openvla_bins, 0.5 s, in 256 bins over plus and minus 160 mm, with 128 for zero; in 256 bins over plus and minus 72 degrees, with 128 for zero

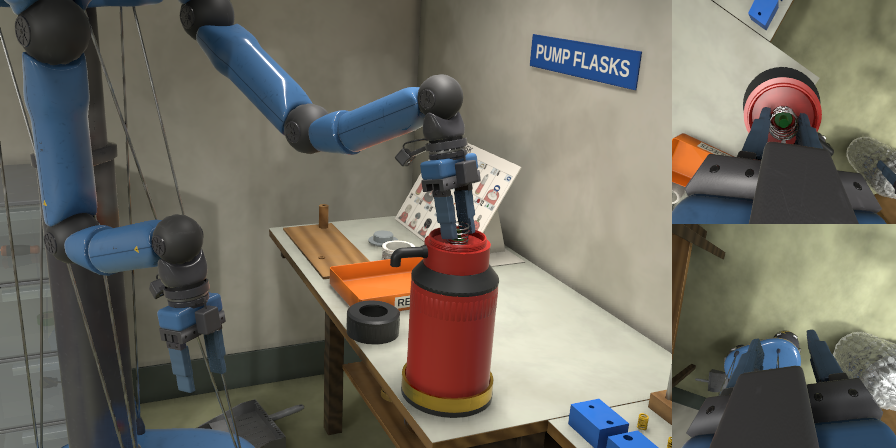R -213 238 1192, 12 97 23, -57 26 -78, 60. L 207 9 1276, 15 98 14, -75 21 -63, 36. Base. Camera 735, 2 -94 -33

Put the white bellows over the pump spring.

128 128 128 128 128 128 162 128 125 127 128 128 128 131 128 128 128
